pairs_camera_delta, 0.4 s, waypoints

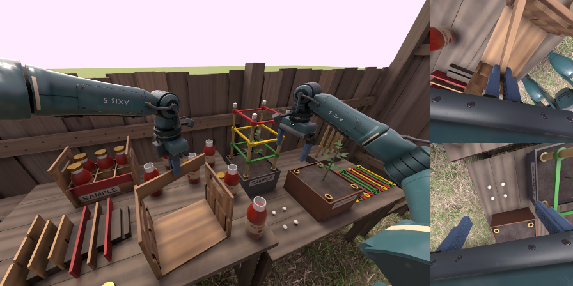R 291 24 555, 0 87 49, -34 -47 82, 110. L -125 86 454, 0 87 50, 69 36 -63, 7. Base. Camera 563, 0 -87 -50

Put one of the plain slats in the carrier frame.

R: position x=+0 y=+0 z=+0 | L: position x=-14 y=+120 z=+98 rotation rx=+0.1 ry=+12.9 rz=+7.9 grip=-7 | base forward=+0 left=+0 turn_left=+0.0
